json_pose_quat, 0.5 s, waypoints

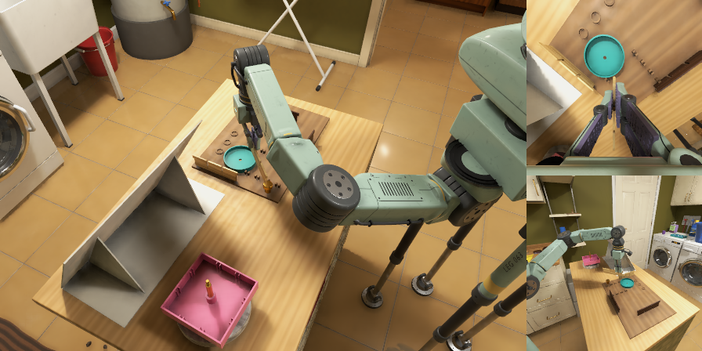R 599 -349 136, 0 -1 -100, -100 -1 0, 3. Base. Camera 792 363 861, -19 -62 -76, -96 29 0
{"arm": {"position": [0.599, -0.349, 0.136], "rotation": [0.004, 0.712, -0.702, 0.004], "gripper": 0.003}, "base": [0.000, 0.000, 0.000]}

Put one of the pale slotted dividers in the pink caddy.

{"arm": {"position": [0.695, -0.185, 0.143], "rotation": [0.000, 0.541, -0.841, 0.001], "gripper": 0.000}}
